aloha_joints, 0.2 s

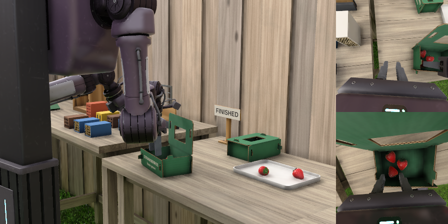R joints -4 8 -41 107 14 -89 50, 380 -17 67, 16 6 -98, -38 -92 -12, 39. L joints -22 -9 1 125 -23 -74 -5, 425 139 131, 46 -20 -87, -40 -92 1, 22. Torso joints 815. Base. Camera -759 -1068 480, 74 65 -18, 66 -75 0
[-0.386, -0.162, 0.010, 2.174, -0.406, -1.298, -0.096, 0.20, -0.068, 0.136, -0.707, 1.867, 0.245, -1.559, 0.873, 0.36, 0.815, 0.000, 0.000, 0.000]

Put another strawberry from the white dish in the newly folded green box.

[-0.386, -0.164, 0.012, 2.175, -0.408, -1.298, -0.097, 0.20, -0.043, 0.181, -0.753, 1.909, 0.261, -1.579, 0.909, 0.36, 0.815, 0.000, 0.000, 0.000]
